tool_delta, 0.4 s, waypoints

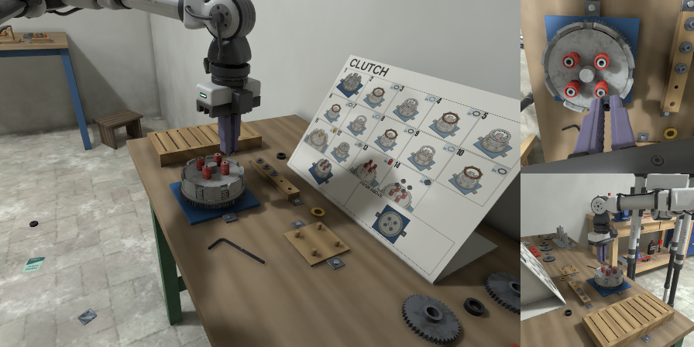R -47 266 555, -1 100 0, 72 0 69, 9. Base. Camera 392, 3 51 86, 100 -5 0

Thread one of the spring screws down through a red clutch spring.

R503493509501500490492
